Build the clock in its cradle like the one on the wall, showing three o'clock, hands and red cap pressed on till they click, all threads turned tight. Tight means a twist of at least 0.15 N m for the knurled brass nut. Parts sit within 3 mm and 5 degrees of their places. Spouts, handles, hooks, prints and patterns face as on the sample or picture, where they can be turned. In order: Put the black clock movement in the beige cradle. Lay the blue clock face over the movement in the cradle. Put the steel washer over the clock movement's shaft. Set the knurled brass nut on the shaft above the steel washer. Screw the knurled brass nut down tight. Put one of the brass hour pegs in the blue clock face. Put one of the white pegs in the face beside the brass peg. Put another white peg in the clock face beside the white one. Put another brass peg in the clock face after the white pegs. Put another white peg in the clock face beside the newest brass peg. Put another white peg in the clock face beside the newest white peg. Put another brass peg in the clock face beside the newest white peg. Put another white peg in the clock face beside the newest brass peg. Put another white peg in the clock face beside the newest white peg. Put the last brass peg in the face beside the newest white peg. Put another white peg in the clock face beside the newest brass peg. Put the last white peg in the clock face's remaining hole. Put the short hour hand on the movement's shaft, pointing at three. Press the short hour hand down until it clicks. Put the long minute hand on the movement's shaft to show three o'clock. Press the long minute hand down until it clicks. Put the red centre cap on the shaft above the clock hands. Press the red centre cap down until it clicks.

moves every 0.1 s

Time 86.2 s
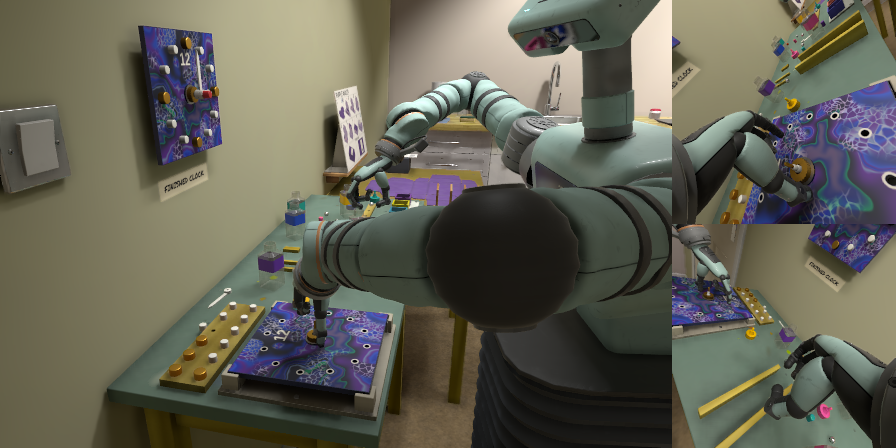C519 R515572475505597475402500480016t513519590i514560591m505536562e586516545 L487595403496600508545509411051t509505603i513419604m505463562e525527315

Lt503498501
hold
hold
Lt501499500
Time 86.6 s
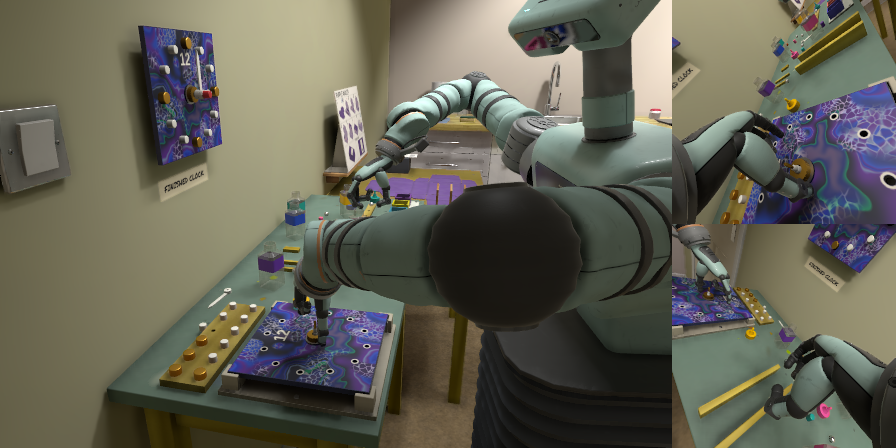C519 R515572476505597475402500480016t513519590i514560591m505536562e586516545 L487595403496600508545509411048t512502604i513419604m505463562e525527315

L501499499
hold
L501499500
L499499505
L497499508
L495498506
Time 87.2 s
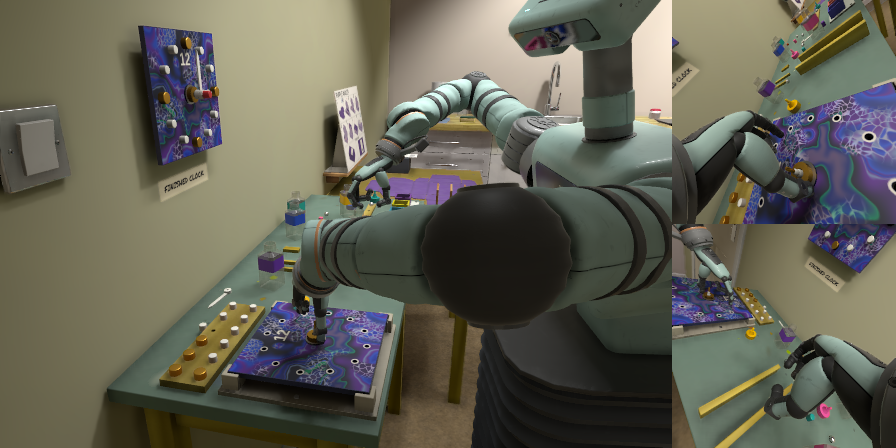C519 R515572476505597475402500480016t513519590i514560591m505536562e586516545 L486595404496600508545509411049t513503604i513419604m505463562e524528316

L494498502
L492499501
L490499503t497496500
L488499508t497495500
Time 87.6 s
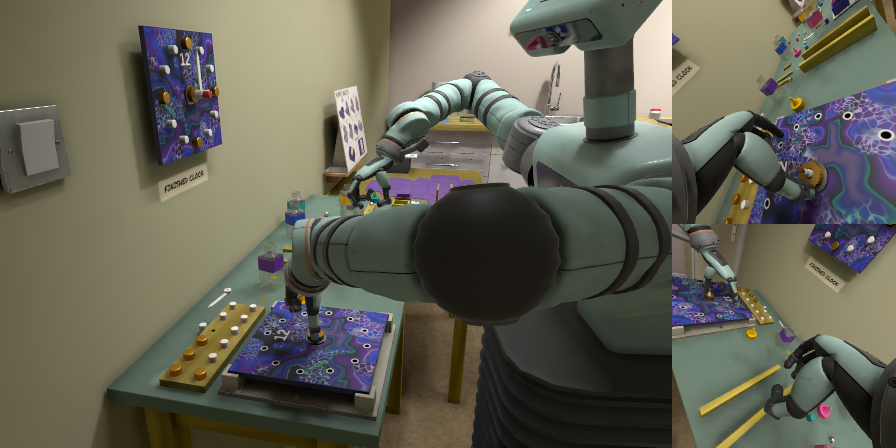C519 R515571475505597475402500480016t513519590i514560591m505536562e586516545 L483595405496600508545509411052t513506603i513419604m505463562e522528318

L489499513t498494500
L497499520
L507498521t501499500
L520498511t501501500
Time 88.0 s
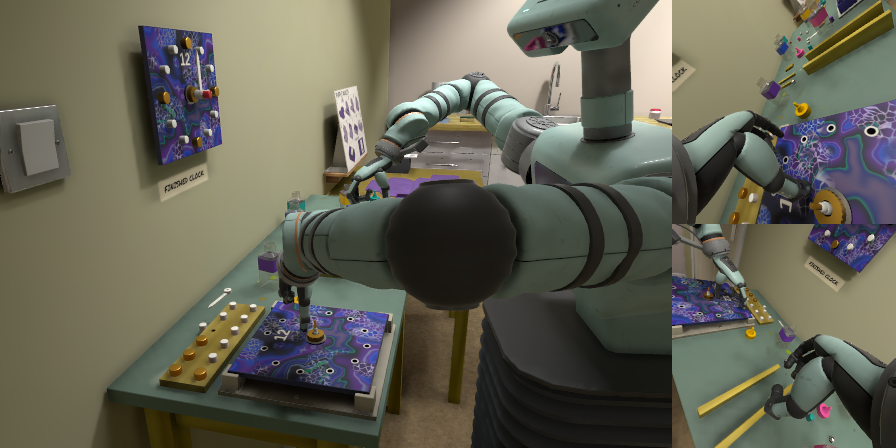C519 R515572476505597475402500480016t513519590i514560591m505536562e586516545 L481595413496600508545508411046t512500603i513419604m505463562e519529324

L528499499t501502500
L525499486e508495487
L516499476
L502498473
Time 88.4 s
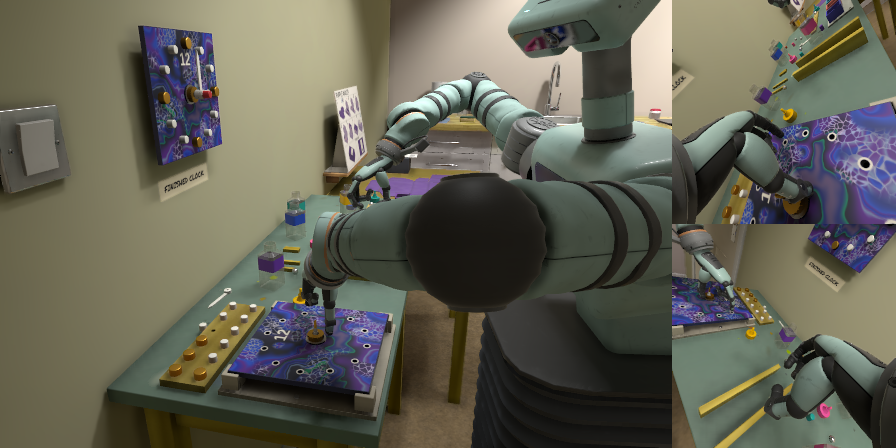C519 R515572476505597475402500480016t513519590i514560591m505536562e586516545 L490595408496600508545509411048t513502603i513419604m505463562e522527318

L491499474
L492499484
hold
hold
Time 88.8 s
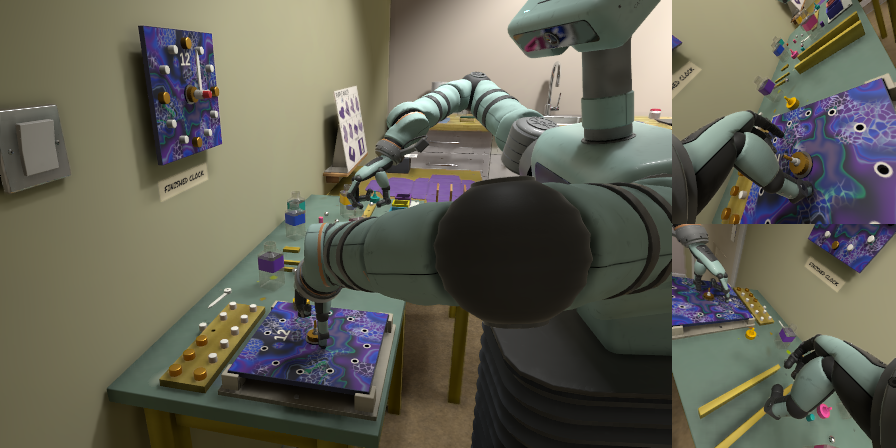C519 R515572475505597475402500480016t513519590i514560591m505536562e586516545 L487595401496600508545509411048t513502603i513419604m505463562e526526314

hold
hold
L504499496497495498500t500499499i500503497
L506499492494488497500t500494494i500508490
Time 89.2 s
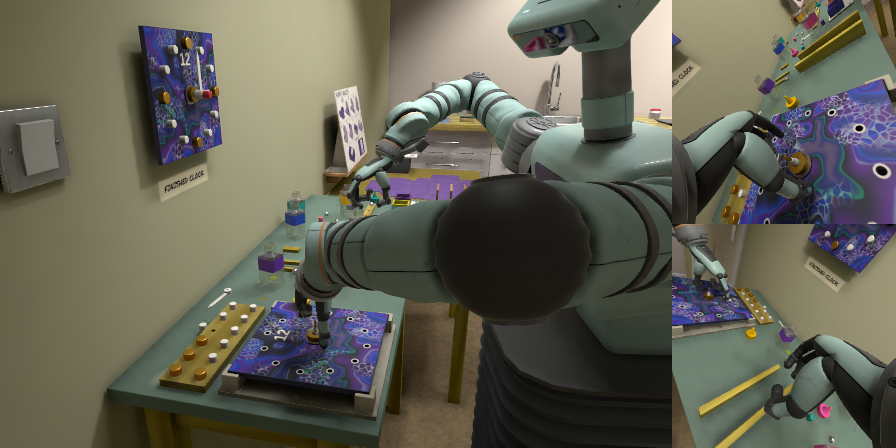C519 R515572476505597475402500480016t513519590i514560591m505536562e586516545 L488595400497600506547507412047t513502603i513420604m505463562e526525314

L505499492494478497500t500488487i500512487
L504499495496469497500t500488488i500510490
L503498498499460499500t501490492i501510495
L501499499500454500500t501491497i501509499
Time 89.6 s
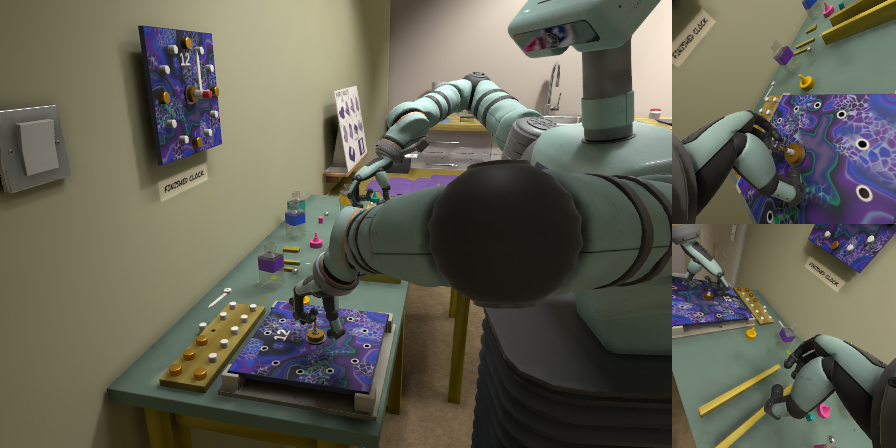C519 R515572476505597475402500480016t513519590i514560591m505536562e586516545 L489595398501600500581499441028t513489591i513434592m505463562e524524316

L500500500500452501500t501495499i501505500
L501502500500452501500t500496500i500503500e481494540
L501504500500452500500i500501500
L501504500499453500500
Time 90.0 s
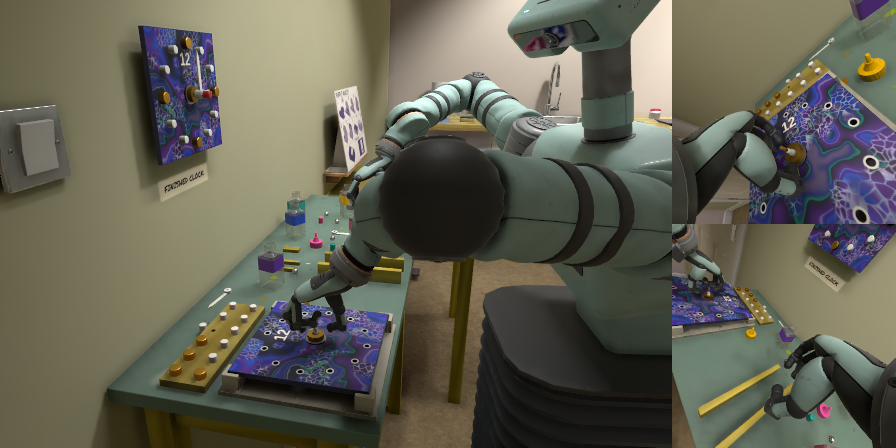C519 R515572476505597475402500480016t513519590i514560591m505536562e586516545 L489596398500600501600500510019t514483591i514440591m505463562e517522331

L501504500499458500500t500498500
L502504500499463500500t500496499i501506498m500500499
L502503499499473500500t500499500i500501500m500500501e498485536
L502502499500484500500i500499500m500500501e505470536
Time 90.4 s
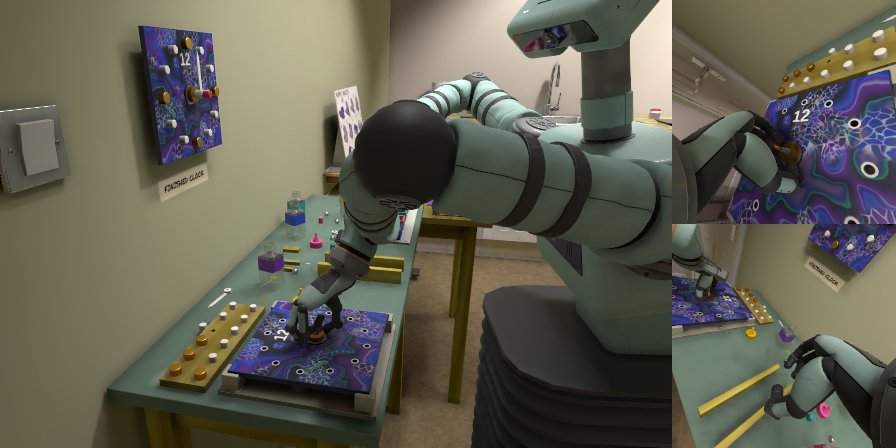C519 R515572476505597475402500480016t513519590i514560591m505536562e586517545 L489599398500600500580500560014t513480590i514443591m505463562e514516349

L501500499500493500500m500500501e507475525
hold
hold
hold
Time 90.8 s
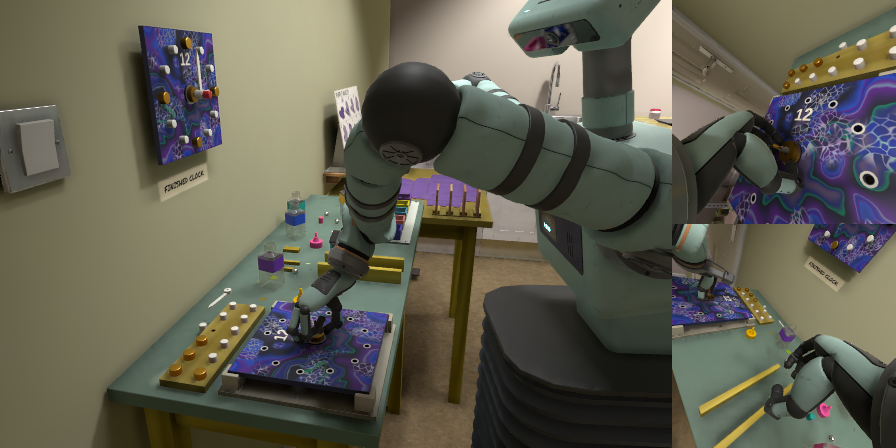C519 R515572476505597475402500480016t513519590i514560591m505536562e586516545 L489599398500600500576500565017t513481591i514440591m505463563e516510355

hold
hold
Lt501494500i500505501
L501499499500502500500t501490500i501510501
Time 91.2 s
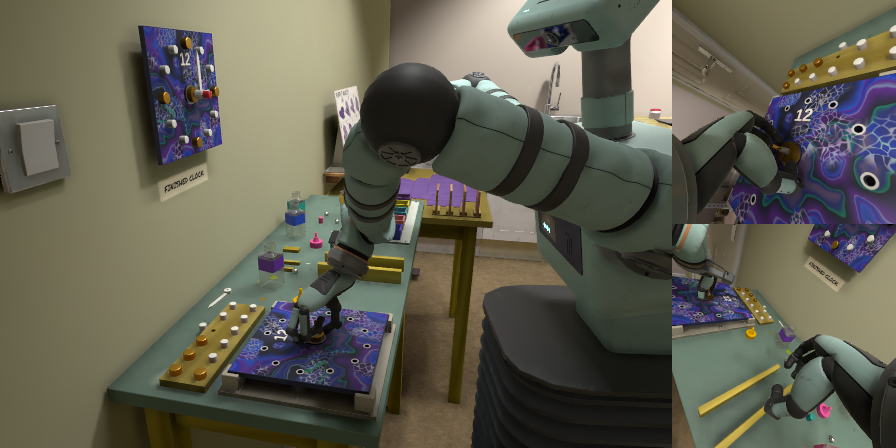C519 R515572476505597475402500480016t513519590i514560591m505536562e586516545 L489599398500600500576500565016t513481591i514441591m505463563e516510355

L501499499500504500500t501496499i501503499m500500499
L500499498501509500500t501493497i501505496m500500497
L500499498501524500500t501489494i502510493
L500499499500538500500t501488494m500500497
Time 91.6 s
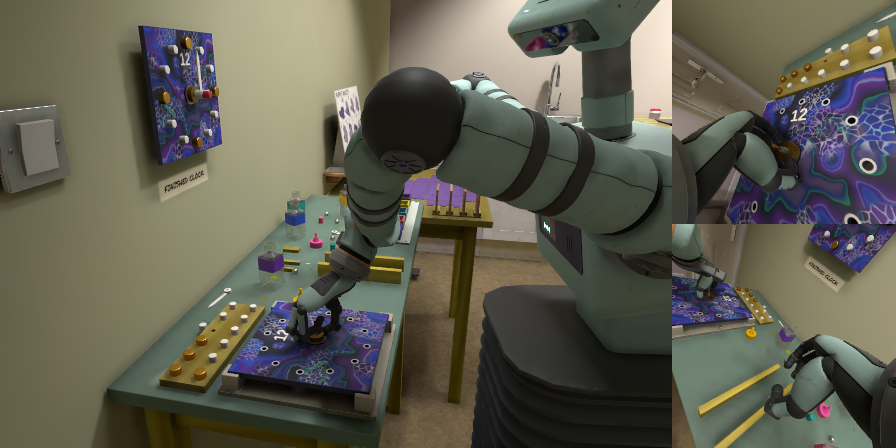C519 R515572476505597475402500480016t513519590i514560591m505536562e586516545 L489599398500600500587500549010t515476590i515445590m505463561e516511349

L500499499500544500500t501487494i502512495m500500497
L500499499500546500500e508513453
L500498499501547500500t500487494m500500497
L500499499501546500500
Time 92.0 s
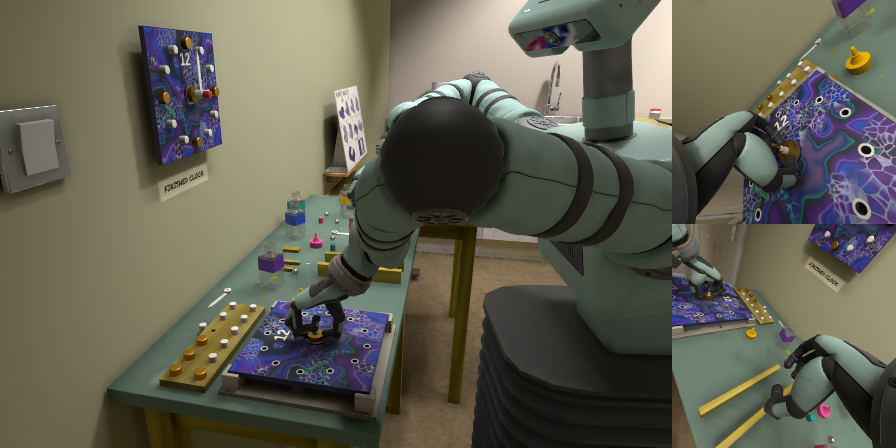C519 R515572475505597475402500480016t513519590i514560591m505536562e586516545 L489599398500600500598500483009t516476590i514445591m505463558e519517330

L500499500500540500500e511504474
L501499500500534500500m500500498
L501499500501532500500
L501499500501530500500
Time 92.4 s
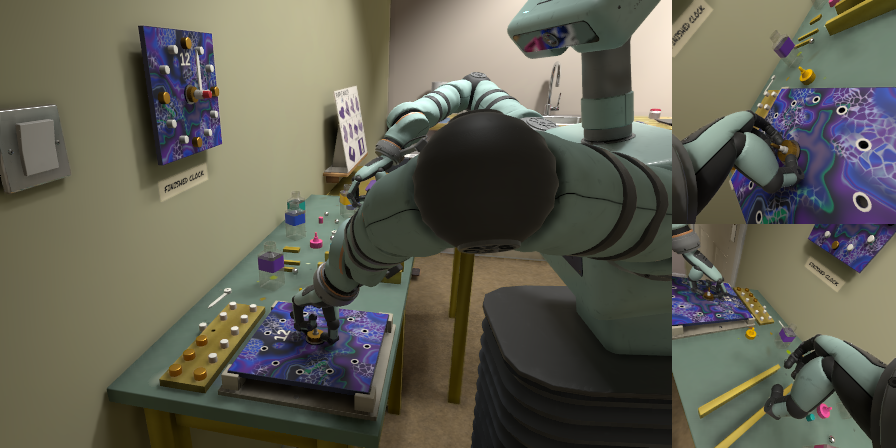C519 R515572476505597475402500480016t513519590i514560591m505536562e586517545 L489599398500600500575500434009t517475590i514444591m505463555e523517321

L501498500500518500500m500500498e501490505
hold
hold
L501499500500501500500
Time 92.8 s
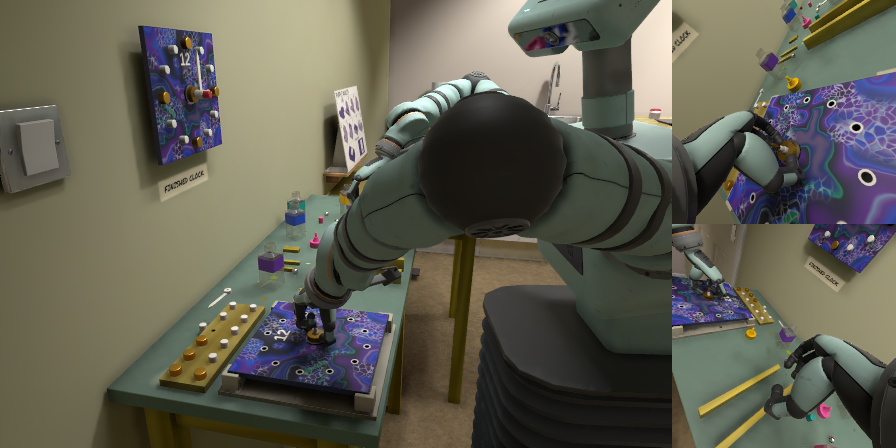C519 R515572476505597475402500480016t513519590i514560591m505536562e586516545 L489599398500600500564500423009t518475590i514444591m505463553e524514322

Lt496488494m500499499
hold
L502499500500502500500
L502499500500510500500
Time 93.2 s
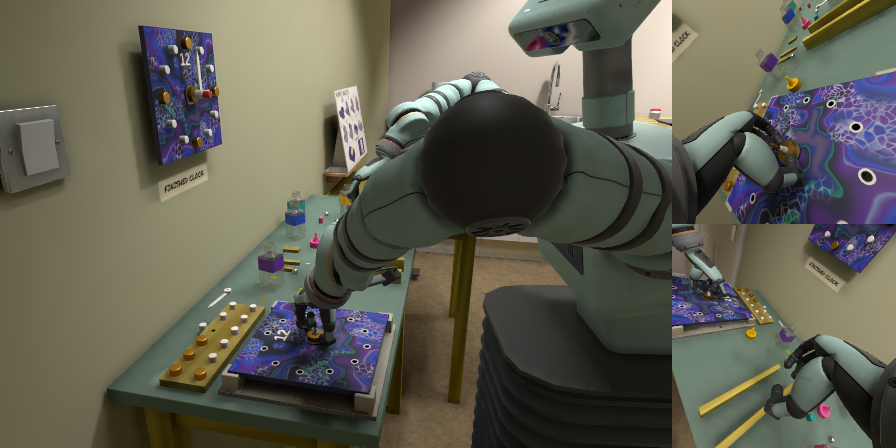C519 R515572476505597475402500480016t513519590i514560591m505536562e586516545 L489599398500600500563500422010t518475590i514444591m505462553e524514322

L502499500500519500500
L501499500500522501500e498494509
L500499501500524501500i503513493
L501499501500526501500
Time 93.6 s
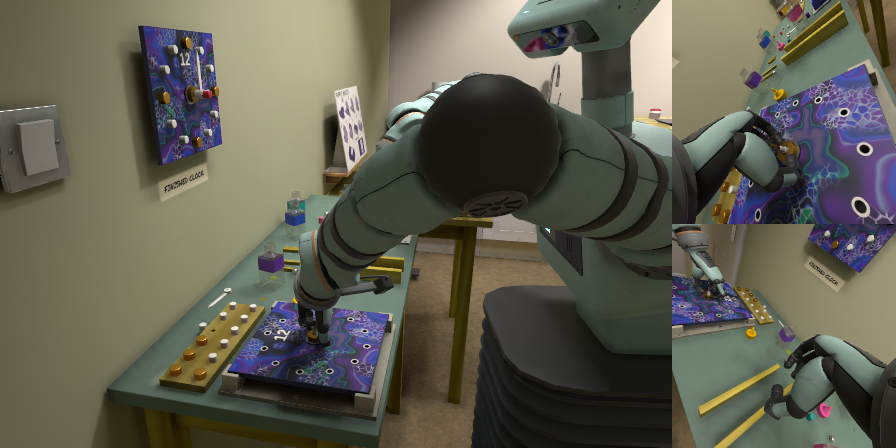C519 R516572476505597475402500480016t513519590i514560591m505536562e586517545 L488599398500600499537499407010t518476590i514444592m505462553e524514323

L502499500501529500500
L502499500501530500500
L503499501501521500500
L504499501500509500500t494487494i503514493
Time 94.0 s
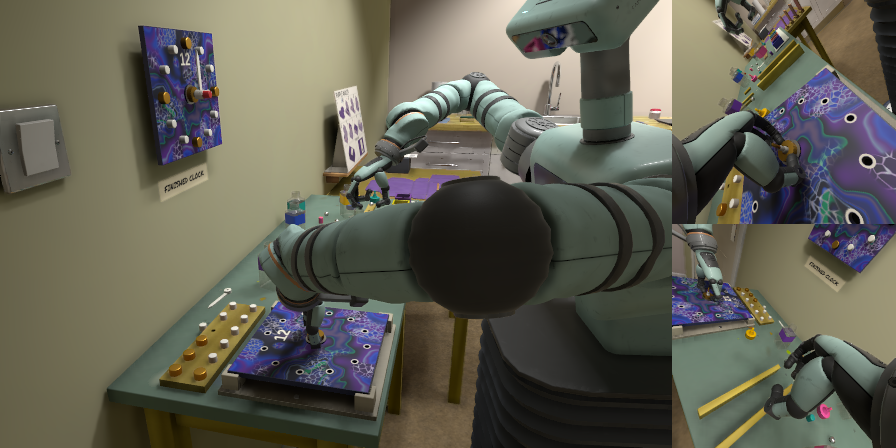C519 R515572475505597475402500480016t513519590i514560591m505536562e586517545 L488599399500600501500501400010t519476590i515444592m505462553e522527318

L503499500
hold
hold
hold
L500499500500512501500
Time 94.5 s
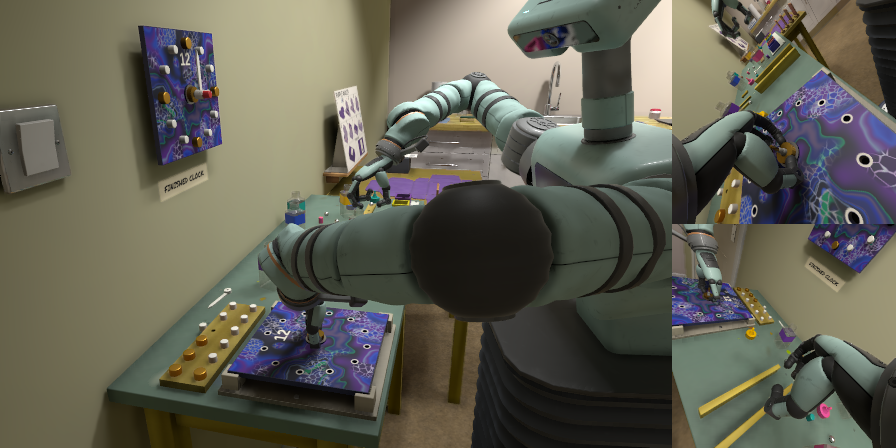C519 R515572476505597475402500480016t513519590i514560591m505536562e586517545 L489599399500600500498500400011t516476591i516444592m505462553e522528318

L500499500500524501500e492514510
L499499500500528500500
L499499501500528500500
L500499501500528500500
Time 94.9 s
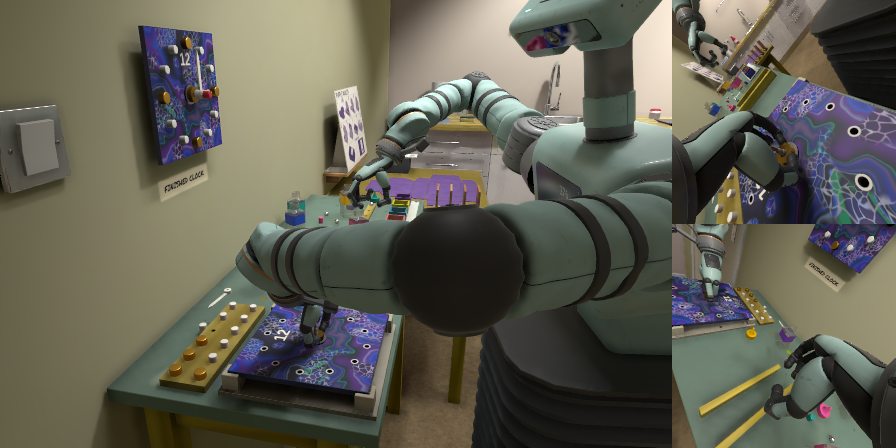C519 R515571475505597475402500480016t513519590i514560591m505536562e586516545 L489599399500600500462500408009t519475591i516445592m505462552e519534323

L500499501500528500500e490521518
L499499501500529501500
L499499501500527501500t491488493
L499499501500517501500t490488493i501514493
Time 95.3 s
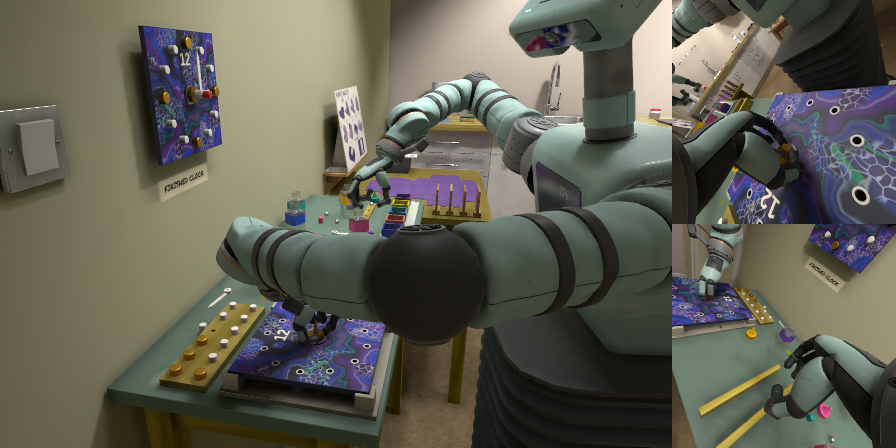C519 R515571475505597475402500480016t513519590i514560591m505536562e586516545 L489599398500600500428500431006t522473590i517445591m505462552e515540330

hold
hold
hold
L500499500500500500500
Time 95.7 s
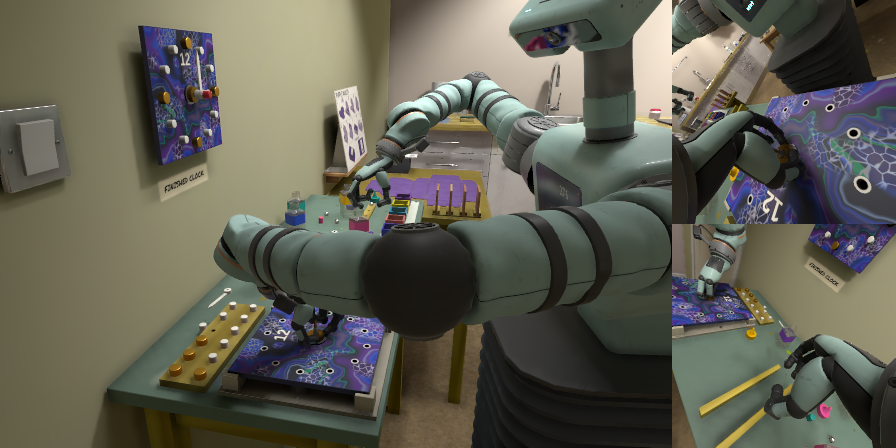C519 R515571475505597475402500480016t513519590i514560591m505536562e586516545 L489599398500600500425500434005t522472590i517446592m505462552e515540331

hold
hold
hold
Lt491490494i500512494
L499499502501501501500t496496498i500505498e499506502
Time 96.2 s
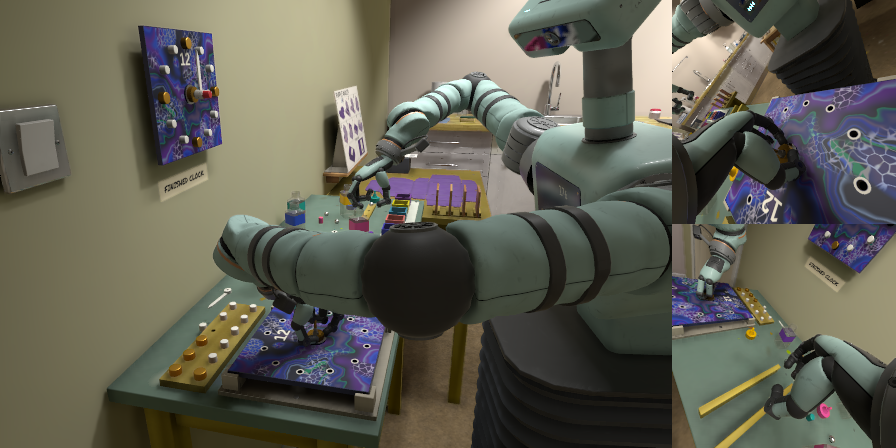C519 R515571476505597475402500480016t513519590i514560591m505536562e586516545 L489599398501600499425500434005t522472590i517446592m505462552e515540331

Lt500501500i500499500e500508501
hold
Lt499502500i500498500
L500498500t499503500i500498500
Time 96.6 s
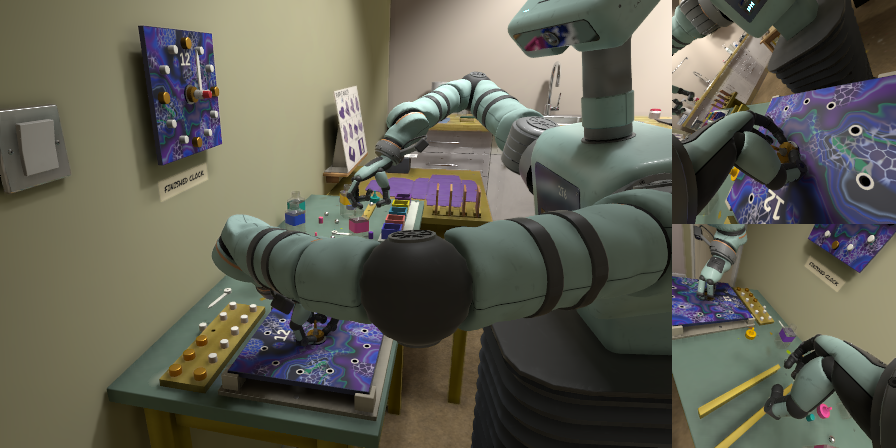C519 R515572476505597475402500480016t513519590i514560591m505536562e586516545 L489599399500600500424500435008t523474591i518444592m505462552e515542331

L501491500t499503500i500497500
L499483500500498501500t499503500
L487479501500489501500t498503500i499499500m500501502e500500500
L472480503500478500500t495502500i498500500m500501505e499508503
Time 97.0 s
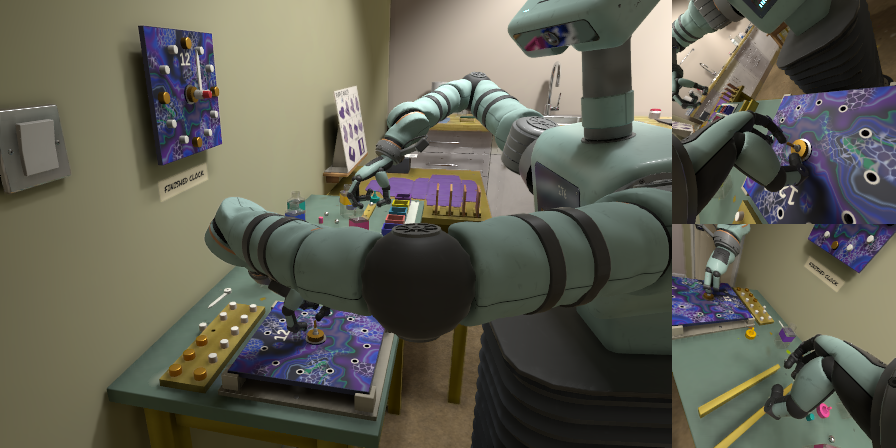C519 R515571476505597475402500480016t513519590i514560591m505536562e586516545 L484592400500600500432500426013t521478590i517442592m505463553e515540331

L460491504500468500500t494502500m500500506e497511507
L452502505500462500500t495501500i498500500m500500505
L449506502500459501500t496501500m500500505
L450507496500458501500i499500500
